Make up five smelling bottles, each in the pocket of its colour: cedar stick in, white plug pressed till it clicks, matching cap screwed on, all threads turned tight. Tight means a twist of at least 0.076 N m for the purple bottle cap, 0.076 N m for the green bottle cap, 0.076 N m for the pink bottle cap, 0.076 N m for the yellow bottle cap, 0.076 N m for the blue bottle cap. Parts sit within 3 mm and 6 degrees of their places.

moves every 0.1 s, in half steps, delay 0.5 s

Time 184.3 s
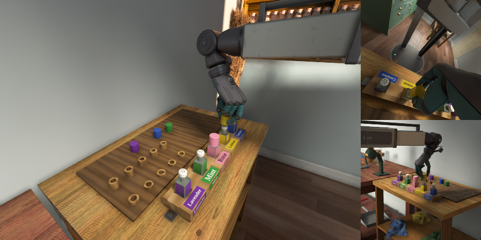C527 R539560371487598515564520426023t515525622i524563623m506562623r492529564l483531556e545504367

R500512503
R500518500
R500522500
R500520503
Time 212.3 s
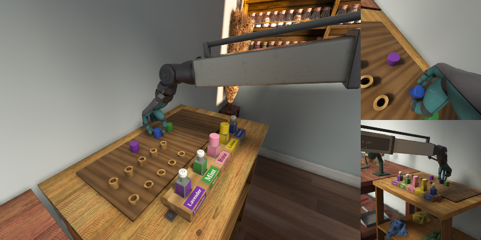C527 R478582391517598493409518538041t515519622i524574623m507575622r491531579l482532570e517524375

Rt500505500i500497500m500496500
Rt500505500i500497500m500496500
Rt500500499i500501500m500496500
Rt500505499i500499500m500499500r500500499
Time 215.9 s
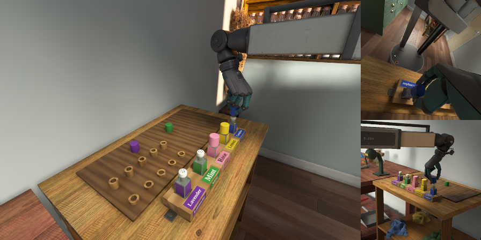C527 R551560389489598517552520417023t515528622i524567623m506566622r492528564l483531556e556504384

R498516501
R500520500
R500522500
R500518500
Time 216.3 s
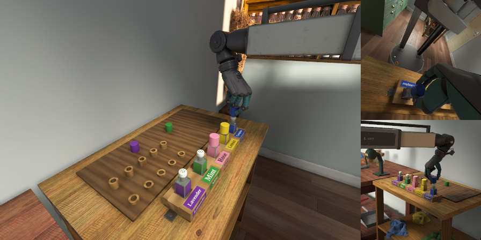C527 R551561389492599515553517417023t515528622i524567623m506566622r492528564l483531556e554506386

R500512503
R500506503
hold
hold
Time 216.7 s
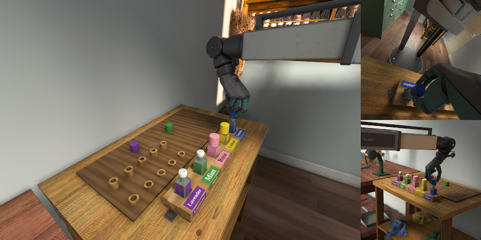C527 R551564389494599513553514416023t515528622i524567623m506566622r492528564l483531556e554509386

R500502500500514500500
R498502501500532500500
R498502501500564500500
R498502501500594500500
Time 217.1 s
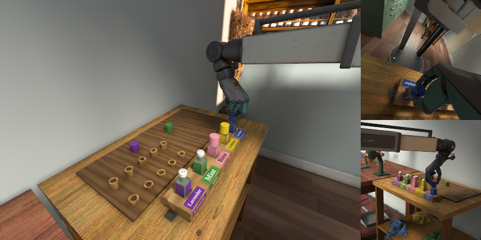C527 R551567389494599513553515416023t515528622i524566623m506566622r492528564l483531556e554511386

R500502503500608500500
R498502504500608500500
R498502501498608501500
R500502503500610500500
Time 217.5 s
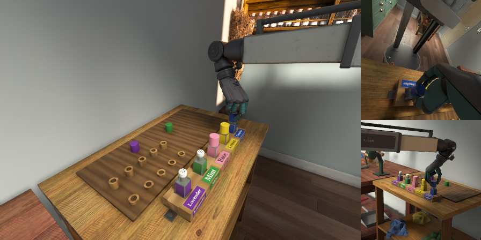C527 R551567389497599515530515406023t515528622i524566623m506566622r492528564l483531556e557511389

R500502503500610500500
R500502503501610502500
R500502503503610500500
R500502503502610499500
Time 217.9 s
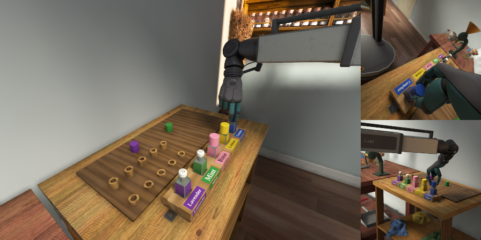C527 R551567389509599512452515413023t515528622i524566623m506566622r492528564l483531556e572511390

R501504502500610500500
R501504502503610500500
R501502502502610499500
R503502500502608499500
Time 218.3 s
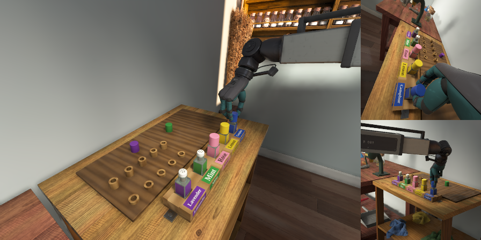C527 R551567389515599501404515476023t515528622i524566623m506566622r492528564l483531556e584510379

R503502500503610498500
R501502502503610498500i498493499m500494498
R501502502502608499500
R500502500500610497500
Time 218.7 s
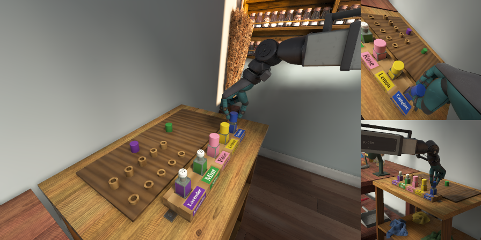C527 R551567389511599490417515554023t515528622i524566623m506566622r492528564l483531556e586510364

R500502500500610497500
R501502502502610496500
R500502500499610496500
R499502498499610496500
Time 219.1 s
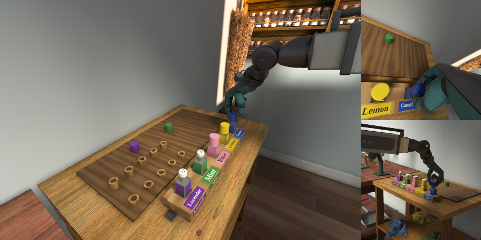C527 R551567389500599485483515597023t515528622i524566623m506566622r492528564l483531556e578510354

R500504500499610496500
R500504500499610498500
R500502500499610498500
R498502501498610497500
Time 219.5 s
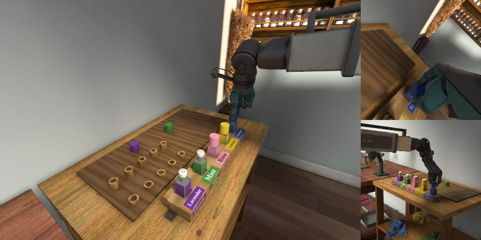C527 R551567389489599489560515579023t515528622i523566623m506566622r492528564l483531556e563510355

R497504500498610497500
R497502500499602498500
R498502501497564500500
hold
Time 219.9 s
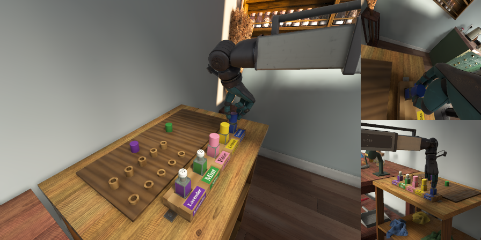C527 R551567389484599499597516519023t515528622i523566623m506565622r492528564l483531556e553511363

hold
hold
Rt500506498i500497499m500497499r500500499
R498502501500498500500t500499500i500499500m500499500r500500501l501500500
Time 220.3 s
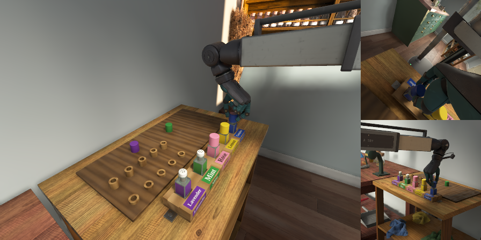C527 R551567389489599510582515445023t515528622i523566623m506565622r492528564l483531556e550511380

Ri500501500m500501500r499500500l499500500
Rm500501500r500500499l499500500
R500502503500496500500t501500500i500501500m500501500r500500499l500500501
R501502502500486500500t500499500i500502500m500502500l501500500
R503502500500450500500t500495500i500506500m500506500r500500501l501500501
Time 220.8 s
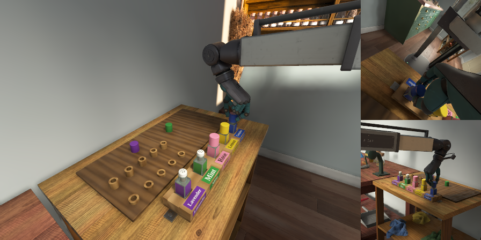C527 R551567389489599509582515444024t515527622i524566623m506566622r492528565l483531556e550511380

R504500502500410500500t500492500i500509500m500510500r499501505l500500506
R504500502498392501500t500494500i500507500m500507500r499501505l500499507
R502500503500388503500l499501507
R501500504501388502500r500502507l500500504
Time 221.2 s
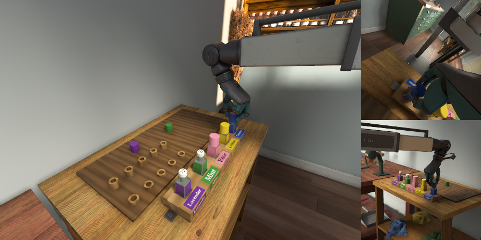C527 R551568389488599509584515448027t515526622i524568623m506567622r492528565l483531557e550511380

R498498504501388502500r500502506
R498500504501388502500r500502506l501500505
R498500504501388502500l500502506
R498500504501388502500
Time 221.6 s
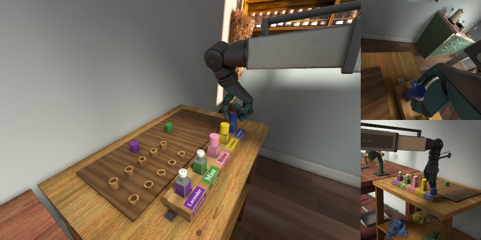C527 R552568389484599498597516518042t515519622i524576623m506576622r492529570l482530562e552511366

R497500502501388502500t500501500l500501502
R496500501500388503500l500500502
R497500502500388503500l500500501
R498500501500388503500
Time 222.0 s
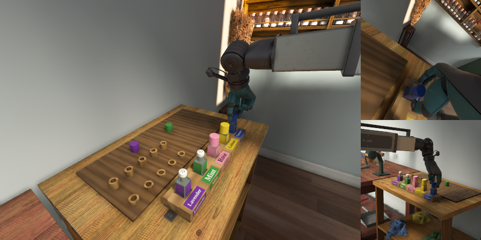C527 R551567389491599487551516584043t515518622i524576623m506576622r492531577l483531568e564511356

R497498500501388504500
R497498500501388504500
R497498500500388503500
R497498500498388504500
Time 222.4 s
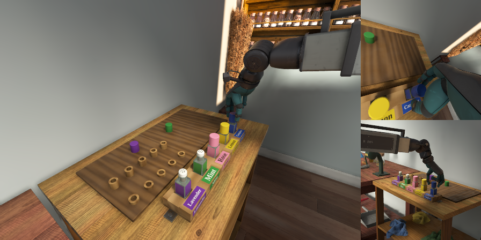C527 R551567389504599484471517594042t515519622i524576623m506576622r492532578l482532570e578510356

R497498500498388504500
R497498500500388503500
R499500498498388501500
R500500497498388501500
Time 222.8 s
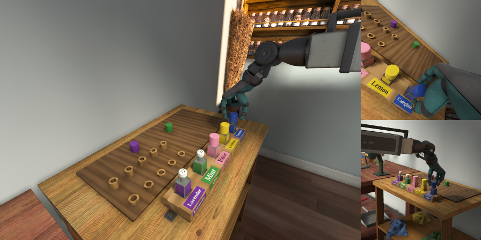C527 R551567389514599493411516542042t515519622i524576623m506576622r492532578l482532570e586510366

R502498499498388501500
R502498499497388500500
R502500499497388500500
R503500500497388500500
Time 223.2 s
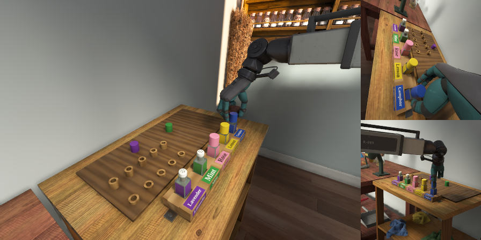C527 R551567389515599506409516461042t515519622i524576623m506576622r492532578l482532570e582510381

R501498502498388501500
R502498503500388500500
R501498502499396498500
R500498500499436498500
